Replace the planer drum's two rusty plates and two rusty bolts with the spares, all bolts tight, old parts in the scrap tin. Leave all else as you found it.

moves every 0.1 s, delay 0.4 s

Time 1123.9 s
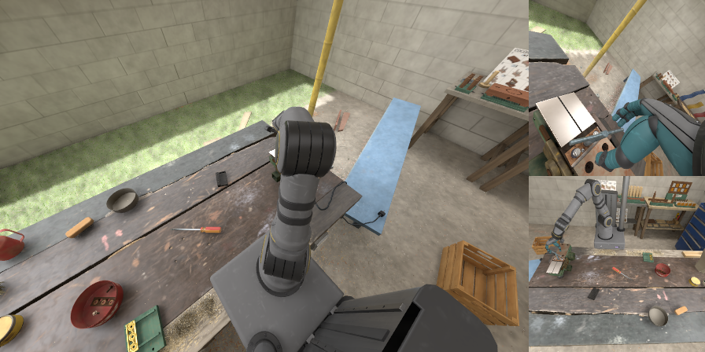C551 R530633396498600498575503566052t512507604i520572605m505572605e516550307 E462552

R495506499498556499500
R496511499498532499500
R498515499
R499516499499498499500
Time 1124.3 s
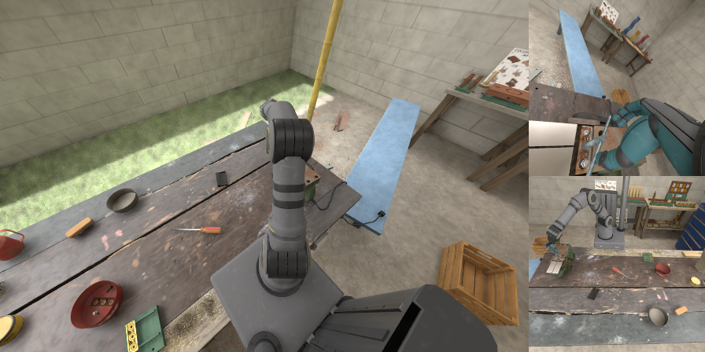C551 R530632396499600501599502484052t512507604i520572605m505572605e512560323 E462552

R501513499500472500500
R501507499500447500500
R502502499500428500500
R501500499500418500500e509452446
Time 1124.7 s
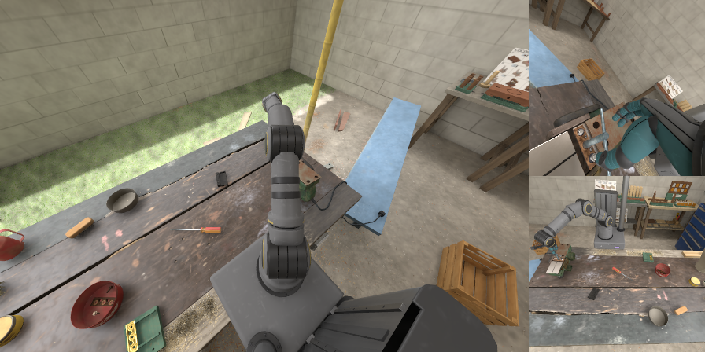C551 R529634396500600500580500440052t512507604i520572605m505572605e512571333 E462552

R501499500500415500500
R501499500500415500500
R500499500500420500500
R500499500500425500500
